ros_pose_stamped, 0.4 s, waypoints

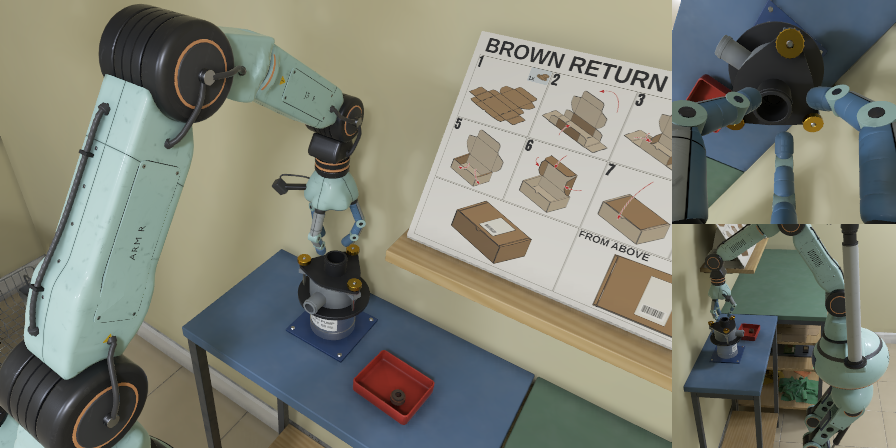R 481 10 222, -1 0 -100, 99 13 -1, 44, tips 0 -30 147, 26 15 147, -26 15 147. Base. Camera -158 -442 834, 66 46 -59, 59 -81 4
pose: {position: {x: 0.4807, y: 0.0096, z: 0.2221}, orientation: {x: -0.658, y: -0.753, z: 0.004, w: 0.001}}
gripper: {position: 0.0438}
thumb: {thumb_x: 0.0000, thumb_y: -0.0297, thumb_z: 0.1467}
index: {index_x: 0.0261, index_y: 0.0149, index_z: 0.1468}
middle: {middle_x: -0.0258, middle_y: 0.0152, middle_z: 0.1467}
base: {forward: 0.0000, left: 0.0000, turn_left: 0.000}

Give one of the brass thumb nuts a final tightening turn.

pose: {position: {x: 0.4917, y: 0.0471, z: 0.2123}, orientation: {x: -0.375, y: -0.927, z: 0.002, w: 0.004}}
gripper: {position: 0.0437}
thumb: {thumb_x: 0.0000, thumb_y: -0.0302, thumb_z: 0.1459}
index: {index_x: 0.0267, index_y: 0.0153, index_z: 0.1464}
middle: {middle_x: -0.0265, middle_y: 0.0160, middle_z: 0.1462}
